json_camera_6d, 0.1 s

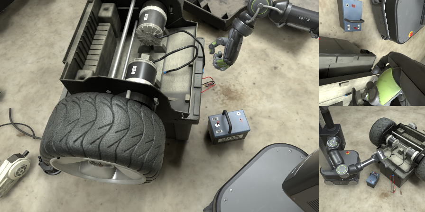R 170 -158 831, -79 14 59, 26 96 12, 13, tips 18 31 98, 21 70 98, 6 50 71, -12 46 64, -26 44 58. Camera 1119, -10 -47 -88
{"arm": {"position": [0.170, -0.158, 0.831], "rotation": [0.549, -0.251, 0.797, 0.260, 0.958, 0.123], "gripper": 0.013, "thumb": [0.018, 0.031, 0.098], "index": [0.021, 0.070, 0.098], "middle": [0.006, 0.050, 0.071], "ring": [-0.012, 0.046, 0.064], "little": [-0.026, 0.044, 0.058]}}

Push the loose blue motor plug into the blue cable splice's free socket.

{"arm": {"position": [0.169, -0.163, 0.832], "rotation": [0.563, -0.083, 0.822, 0.144, 0.990, 0.000], "gripper": 0.014, "thumb": [0.019, 0.030, 0.098], "index": [0.020, 0.070, 0.098], "middle": [0.006, 0.050, 0.071], "ring": [-0.012, 0.046, 0.063], "little": [-0.026, 0.044, 0.058]}}
